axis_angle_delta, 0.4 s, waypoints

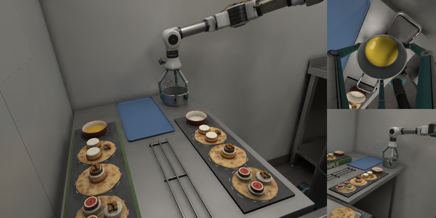R 582 -541 43, 0 0 -100, -100 4 0, 131, tips 0 -70 199, 62 37 200, -63 37 200. Base. Camera 996 431 499, -30 -84 -45, -93 37 -7

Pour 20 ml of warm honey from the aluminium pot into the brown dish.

position: 0.0 0.0 2.0; rotation: 0.24 0.46 0.85 0.3; gripper: 11.5; thumb: 0.0 2.4 0.0; index: -2.9 -1.8 0.1; middle: 2.9 -1.8 0.0
base: 0.0 0.0 0.0
